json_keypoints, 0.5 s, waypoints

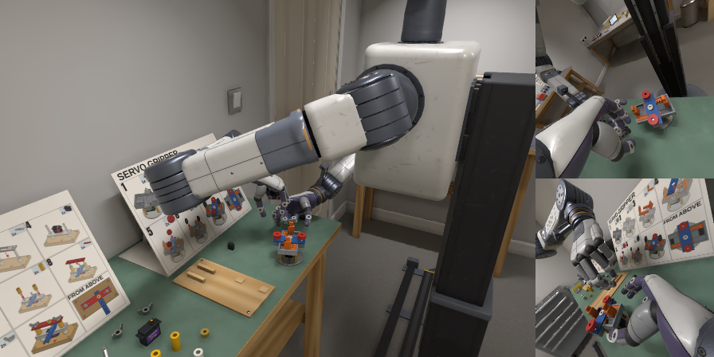R 337 -45 71, -37 89 -26, 92 38 1, 67, tips 15 6 124, 24 88 125, 6 88 125, -10 41 66, -21 39 59. L 379 6 116, 0 1 -100, 78 62 0, 28, tips 15 -25 124, 24 -68 125, 6 -68 125, -10 -40 66, -22 -39 59. Base. Camera -71 757 596, 48 -78 -39, -86 -52 -1
{"right": {"points": [381.0, -152.1, 102.2, 296.9, -61.4, 70.9, 377.1, -28.3, 71.4], "thumb": [15.1, 6.1, 124.5], "index": [24.1, 87.8, 125.2], "middle": [6.0, 87.7, 125.0], "ring": [-10.3, 40.7, 65.8], "little": [-21.1, 39.1, 59.3]}, "left": {"points": [378.8, 5.7, 235.7, 397.5, 21.2, 115.8, 360.1, -8.3, 115.6], "thumb": [14.9, -25.4, 124.2], "index": [23.6, -67.7, 125.3], "middle": [5.9, -68.4, 125.4], "ring": [-10.0, -40.1, 66.0], "little": [-21.6, -38.7, 59.5]}, "base": [0.0, 0.0, 0.000]}

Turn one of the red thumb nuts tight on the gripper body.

{"right": {"points": [380.9, -152.1, 102.1, 296.8, -61.4, 70.8, 377.0, -28.3, 71.2], "thumb": [15.2, 5.8, 124.5], "index": [24.0, 87.2, 125.2], "middle": [5.9, 87.0, 125.3], "ring": [-10.3, 40.6, 65.4], "little": [-21.3, 39.2, 58.7]}, "left": {"points": [380.8, 14.1, 236.5, 388.5, 36.7, 116.5, 373.3, -8.4, 116.5], "thumb": [15.1, -25.3, 124.3], "index": [23.8, -67.1, 125.3], "middle": [6.1, -68.8, 125.5], "ring": [-10.0, -40.2, 65.4], "little": [-21.4, -38.6, 59.4]}, "base": [-0.1, -0.1, 0.000]}
